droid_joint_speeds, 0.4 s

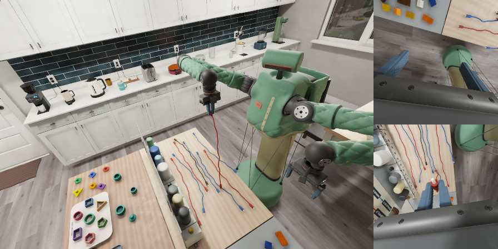R joints 118 33 -89 113 -62 92 -6, 601 1 545, 0 6 -100, -100 3 0, 13. L joints 25 107 -16 130 109 -88 34, 483 519 399, 0 0 -100, 0 -100 0, 110. Torso joints 696. Base. Camera 1054 684 1120, -31 -72 -62, -88 47 -10

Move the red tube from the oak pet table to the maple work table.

[-0.01, 0.09, -0.02, 0.07, -0.02, 0.05, -0.03, 1.00, -0.01, 0.00, 0.01, 0.00, 0.00, 0.00, 0.01, 0.00, 0.000, 0.000, 0.000, 0.000]
